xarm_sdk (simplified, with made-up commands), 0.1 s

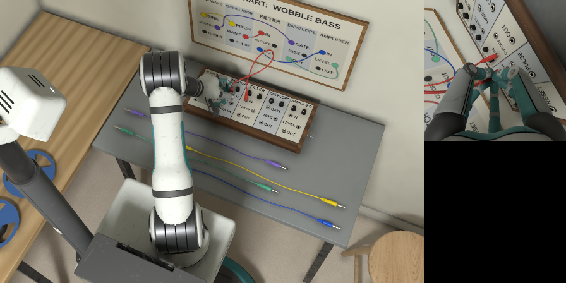R 645 122 926, 57 -47 -68, 27 88 -38, 7, tips 0 -17 145, 6 -5 140, 6 7 141, -6 5 139, -17 -2 145. Base. Camera -238 -257 2347, 43 22 -88, 41 -91 -3
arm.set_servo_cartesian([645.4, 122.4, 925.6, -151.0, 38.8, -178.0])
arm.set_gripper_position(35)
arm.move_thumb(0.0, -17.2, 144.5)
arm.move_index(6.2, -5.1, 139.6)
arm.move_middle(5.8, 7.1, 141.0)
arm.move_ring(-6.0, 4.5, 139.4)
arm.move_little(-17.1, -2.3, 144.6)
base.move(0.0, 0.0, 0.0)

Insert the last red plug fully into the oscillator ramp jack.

arm.set_servo_cartesian([643.5, 122.0, 919.6, -150.0, 38.7, -176.9])
arm.set_gripper_position(0)
arm.move_thumb(-1.0, -6.5, 138.6)
arm.move_index(4.6, -1.2, 138.1)
arm.move_middle(2.4, 3.3, 138.2)
arm.move_ring(-2.8, 4.1, 138.1)
arm.move_little(0.0, -11.3, 136.5)
base.move(-0.1, 0.1, 0.0)
